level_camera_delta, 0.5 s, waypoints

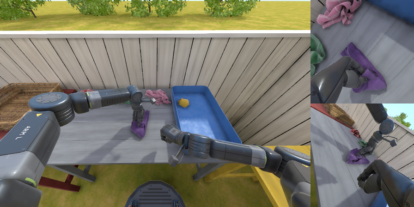R 46 525 256, -16 97 19, -62 -24 75, 0, tips 14 40 123, 21 49 125, 5 49 124, -13 51 122, -28 53 109. L -101 561 377, -13 81 -58, -19 -59 -78, 3, tips 14 -37 126, 21 -55 126, 4 -54 127, -13 -48 122, -28 -49 109. Base. Head 0 43. Camera 1386, 0 71 70, 100 0 0

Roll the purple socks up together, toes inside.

R500500500t500503499i501503500m500500500r500499500l500500500 L498500499500499500497t506460479i498522489m501513493r501501500l500500500 B500500500
